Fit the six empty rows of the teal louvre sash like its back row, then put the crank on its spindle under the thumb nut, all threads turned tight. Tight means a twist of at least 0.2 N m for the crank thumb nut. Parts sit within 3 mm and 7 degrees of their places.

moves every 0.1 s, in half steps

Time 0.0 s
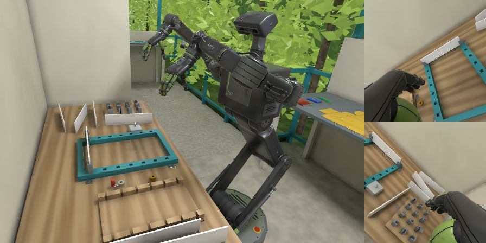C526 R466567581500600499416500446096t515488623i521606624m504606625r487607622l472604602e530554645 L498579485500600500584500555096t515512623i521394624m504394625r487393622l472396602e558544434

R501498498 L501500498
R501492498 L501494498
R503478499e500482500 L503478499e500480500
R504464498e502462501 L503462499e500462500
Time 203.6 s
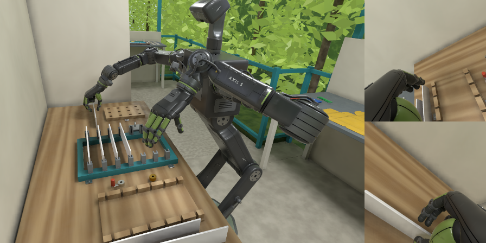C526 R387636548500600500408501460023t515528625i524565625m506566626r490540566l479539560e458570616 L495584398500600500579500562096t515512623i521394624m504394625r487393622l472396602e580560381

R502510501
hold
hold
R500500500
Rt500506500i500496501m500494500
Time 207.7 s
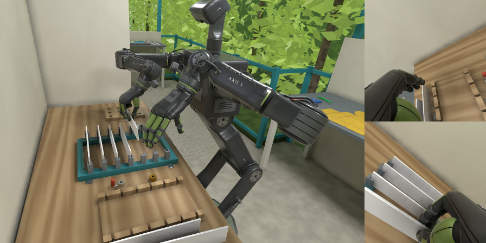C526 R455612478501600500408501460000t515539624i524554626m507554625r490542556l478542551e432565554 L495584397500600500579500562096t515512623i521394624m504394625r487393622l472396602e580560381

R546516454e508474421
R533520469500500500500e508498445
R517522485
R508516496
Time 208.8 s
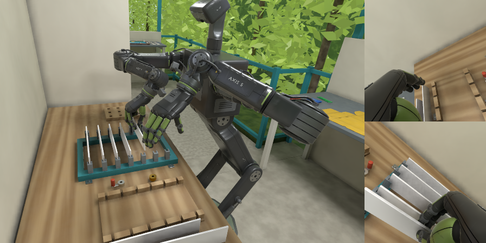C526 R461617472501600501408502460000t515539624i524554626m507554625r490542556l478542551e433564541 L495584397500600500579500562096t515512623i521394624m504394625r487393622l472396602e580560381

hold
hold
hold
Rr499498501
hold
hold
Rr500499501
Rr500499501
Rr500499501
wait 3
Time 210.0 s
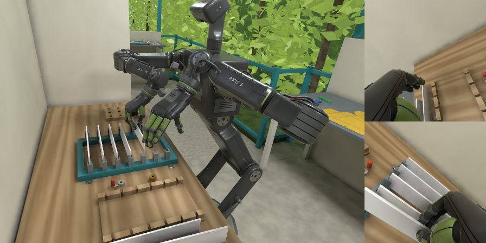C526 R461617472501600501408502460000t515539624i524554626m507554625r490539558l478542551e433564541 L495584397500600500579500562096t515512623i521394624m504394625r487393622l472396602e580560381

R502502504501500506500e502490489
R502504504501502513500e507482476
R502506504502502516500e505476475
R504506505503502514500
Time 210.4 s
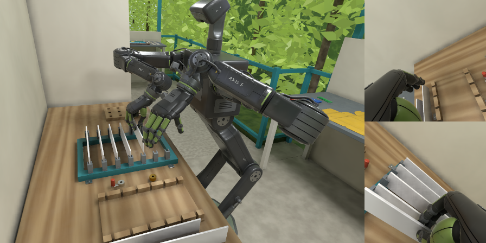C526 R461618472493600502408494461000t515539624i524554626m507554625r490539558l478542551e434561537 L495584397500600500579500562096t515512623i521394624m504394625r487393622l472396602e580560381

R501508506502502508500
R499514504e501500496
R501514503
R502512501
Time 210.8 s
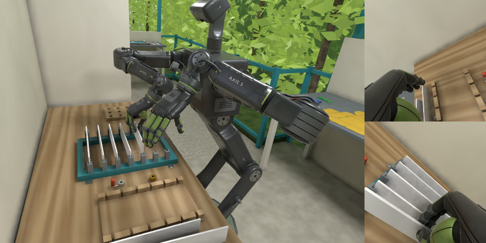C526 R461621473491600502408492462000t515539624i524554626m507554625r490539558l478542551e435561535 L495584397500600500579500562096t515512623i521394624m504394625r487393622l472396602e580560381

R504508498
R503504495
R503502495
R501502498
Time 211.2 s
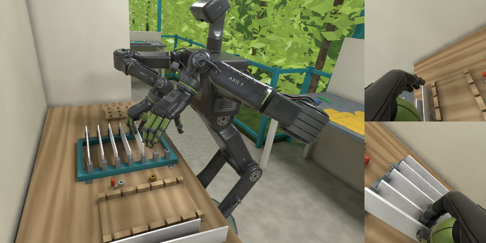C526 R462623471491600502408492462000t515539624i524554626m507554625r490539558l478542551e435562534 L495584397500600500579500562096t515512623i521394624m504394625r487393622l472396602e580560381

R499508502497500501500
R499516504494500498500
R500522507495500497500
R500524507495500497500
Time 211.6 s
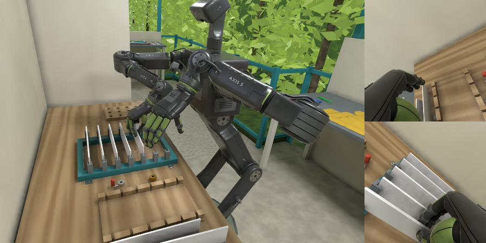C526 R462627472492600499408492462000t515539624i524554626m507554625r490539558l478542551e434565535 L495584397500600500579500562096t515512623i521394624m504394625r487393622l472396602e580560381

R498524506494500498500
R498524506
R499514504
hold
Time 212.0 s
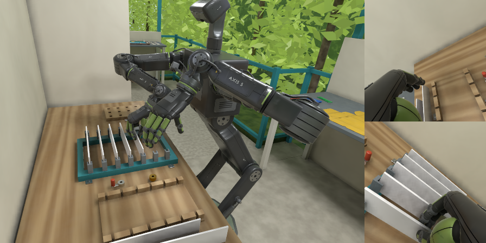C526 R461630472493600497408492462000t515539624i524554626m507554625r490539558l478542551e434568537 L495584397500600500579500562096t515512623i521394624m504394625r487393622l472396602e580560381

hold
Rt501507498i499496499m500497499r500499500
Rt500499500i500499500m500499500r500500501
Rt500498500i500502500m500502500r500501500
Rt500496500i500504500m500504500r500501500
Rt500490500i500514500m500511500r500500502l500499501
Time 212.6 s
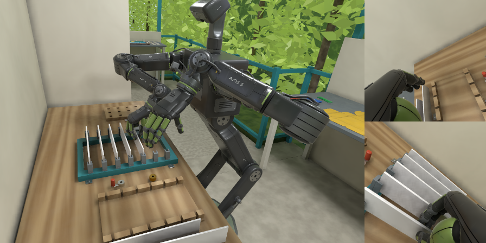C526 R461630472493600497408492462004t515536624i524556626m507556625r490540558l478542551e434568537 L495584397500600500579500562096t515512623i521394624m504394625r487393622l472396602e580560381

R501500503i500512500m500510500r500500504l501497503
Rt500494500i500507500r500499504l501498505
Rr500501505l500499503
Rl500500502
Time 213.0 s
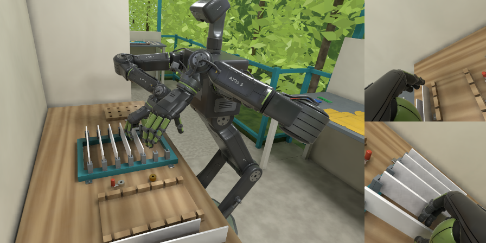C526 R461631473493600497408492462023t515528624i524566626m507566625r490539562l479539555e434568537 L495584397500600500579500562096t515512623i521394624m504394625r487393622l472396602e580560381

Rr500501503l500500502
R502496501
R500492500r500500502
R499486502r500500501l501500502
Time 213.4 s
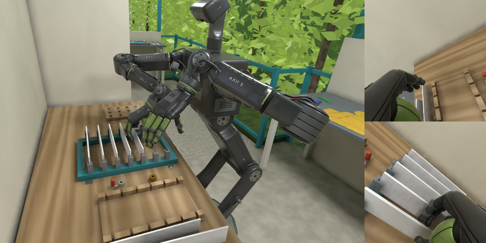C526 R461630472493600497408492462023t515528624i524566626m507566625r490540565l478539557e434568537 L495584397500600500579500562096t515512623i521394624m504394625r487393622l472396602e580560381

R499478502e500484500
R502470501e496476502
R502464501l500500501e497474501
R501468503
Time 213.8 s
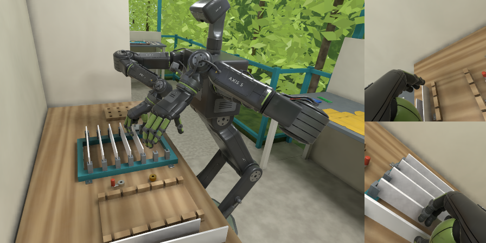C526 R461624472493600497408492462023t515528624i524566626m507566625r490540566l479539559e434563537 L495585397500600500579500562096t515512623i521394624m504394625r487393622l472396602e580560381

R499472502
R501484503498500499500
hold
hold
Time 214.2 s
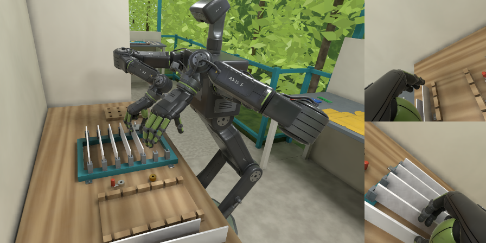C526 R461620473493600496408492462023t515528624i524566626m507566625r490540566l479539559e434561538 L495584397500600500579500562096t515512623i521394624m504394625r487393622l472396602e580560381

hold
B499502500
B496509500
B492518499
B488528499
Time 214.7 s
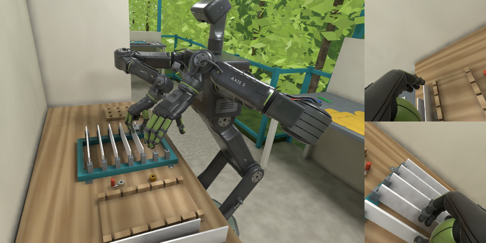C526 R464621471493600496408492462023t515528624i524566626m507566625r490540566l479539559e437561535 L497584395500600500579500562096t515512623i521394624m504394625r487393622l472396602e583560378

B484536499
B480543499
B478548499
R503498499 B476552499
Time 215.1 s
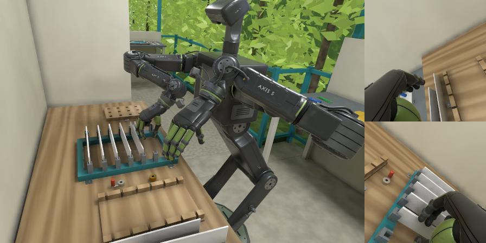C526 R479621457493600496408492462023t515528624i524566626m507566625r490540566l479539559e451561522 L512584382500600500579500561096t515512623i521394624m504394625r487393622l472396602e597560365

B475555499
B475556499
B475555499
B476553498
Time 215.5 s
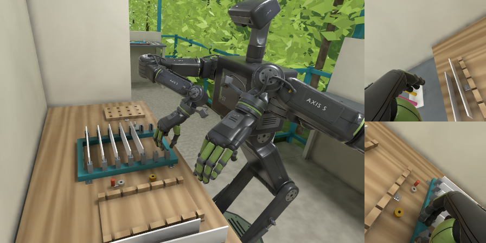C526 R499620438493600496408492463023t515528624i524566626m507566625r490540566l479539559e471561504 L532584363500600500579500561096t515512623i521394624m504394625r487393622l472396602e617560346

B478549498
B481544499
B483537499
B487529499
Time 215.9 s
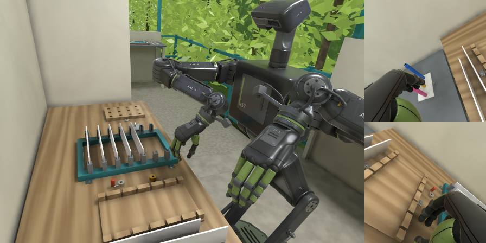C526 R514620424493600497407492463023t515528624i524566626m507566625r490540566l479539559e487561490 L547584349500600500579500561096t515512623i521394624m504394625r487393622l472396602e632560332

B491520500
R497500505 B495511500
hold
hold
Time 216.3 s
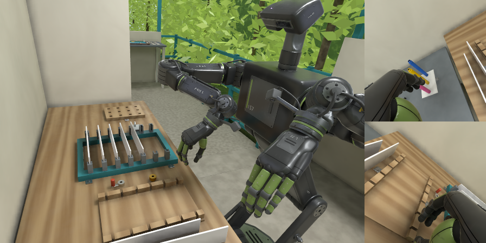C526 R519620420493600497407492463023t515528624i524566626m507566625r490540566l479539559e492561486 L552584344500600500579500561096t515512623i521394624m504394625r487393622l472396602e636560327

hold
hold
hold
hold
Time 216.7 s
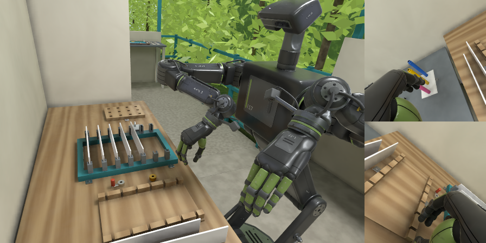C526 R518620420493600496407492463023t515528624i524566626m507566625r490540566l479539559e492561486 L551584345500600500579500561096t515512623i521394624m504394625r487393622l472396602e636560327

hold
R501500496500496500500
R499498487500490500500
R498498474500482500500
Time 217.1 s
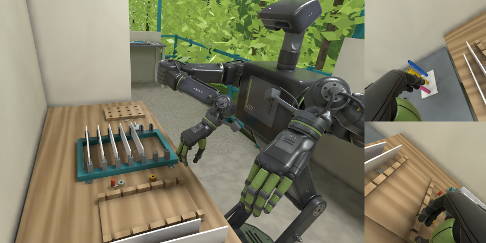C526 R518620418493600496409492458023t515528624i524566626m507566625r490540566l479539559e492561486 L551584345500600500579500561096t515512623i521394624m504394625r487393622l472396602e636560327

R497498462500476500500
R496500452501468498500
R497498447499464497500
R496498445499462497500e501490498
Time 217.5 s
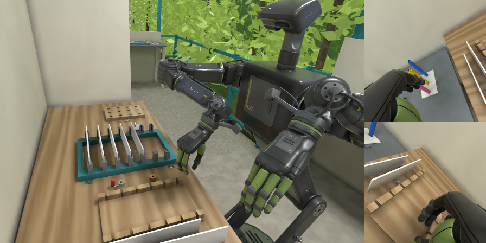C526 R518620407495600496422494438023t515528624i524566626m507566625r490540566l479539559e492560485 L551584345500600500579500561096t515512623i521394624m504394625r487393622l472396602e636560327

R496498445499462497500e503490492 Le500500500
R497498443500462500500e502496489
R496496442498462499500e502496489
R496502445499462497500
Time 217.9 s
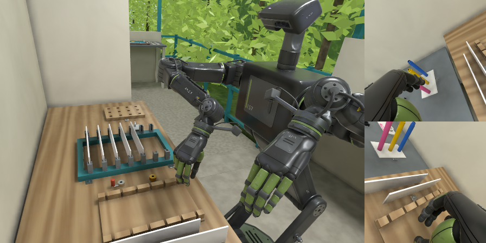C526 R517620394497600496443496418023t515528624i524566626m507566625r490540566l479539559e493559483 L551584345500600500579500561096t515512623i521394624m504394625r487393622l472396602e636560327

R495498443498462499500
R497498443500462500500
R497498443501462498500
R497498443500462500500
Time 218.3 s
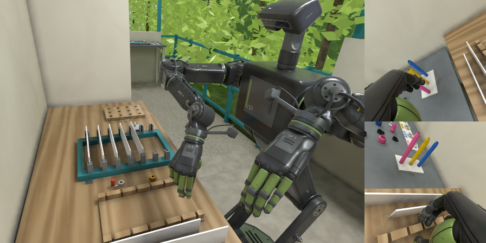C526 R517620381499600498469497405023t515528624i524566626m507566625r490540566l479539559e494559477 L551584345500600500579500561096t515512623i521394624m504394625r487393622l472396602e636560327

R496498445500462500500e513496466
R496498445500462500500
R495498443500462500500
R496500445500462500500e521542458
